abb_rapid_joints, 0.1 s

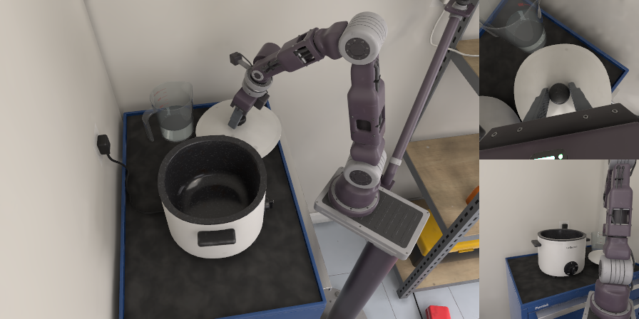R joints -11 10 -2 123 -2 28 6, 478 6 100, 33 3 -95, 9 -100 0, 43. Camera 5 651 932, 36 -50 -79, -81 -59 0
MoveAbsJ [-11.0,9.8,-2.1,123.5,-2.4,27.8,6.0], vmax, fine, tool0;
g_MoveTo 43.2;

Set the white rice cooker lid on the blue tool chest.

MoveAbsJ [-16.7,13.6,-4.3,127.3,-6.3,20.5,14.7], vmax, fine, tool0;
g_MoveTo 33.3;
